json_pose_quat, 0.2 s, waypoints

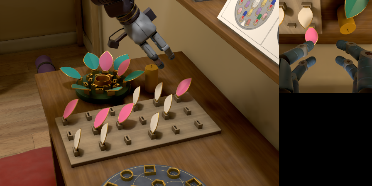R 573 -664 139, 1 -57 -82, 100 3 -1, 42, tips 18 -29 146, 18 29 147, -18 29 147, -18 -29 146. Base. Camera -420 -248 678, 80 -29 -52, -34 -94 0
{"arm": {"position": [0.573, -0.664, 0.139], "rotation": [0.213, 0.664, 0.685, -0.212], "gripper": 0.042, "thumb": [0.018, -0.029, 0.146], "index": [0.018, 0.029, 0.147], "middle": [-0.018, 0.029, 0.147], "ring": [-0.018, -0.029, 0.146]}, "base": [0.000, 0.000, 0.000]}

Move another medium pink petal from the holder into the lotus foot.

{"arm": {"position": [0.564, -0.669, 0.135], "rotation": [0.218, 0.666, 0.680, -0.215], "thumb": [0.019, -0.029, 0.146]}}
